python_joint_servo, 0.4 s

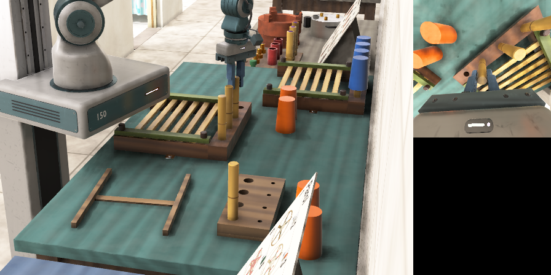R joints -46 36 16 120 -20 27 94, 281 371 921, 0 0 -100, -28 -96 0, 21. Torso joints 601. Base. Camera 1192 -1211 1542, -49 78 -40, 84 54 0
arm.servo_j([-0.807, 0.626, 0.272, 2.087, -0.352, 0.476, 1.634])
arm.gripper.move(0.021)
torso.move(0.601)
base.move(0.000, 0.000, 0.000)

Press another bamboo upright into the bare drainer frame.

arm.servo_j([-0.815, 0.648, 0.261, 2.084, -0.359, 0.457, 1.639])
arm.gripper.move(0.000)
torso.move(0.600)
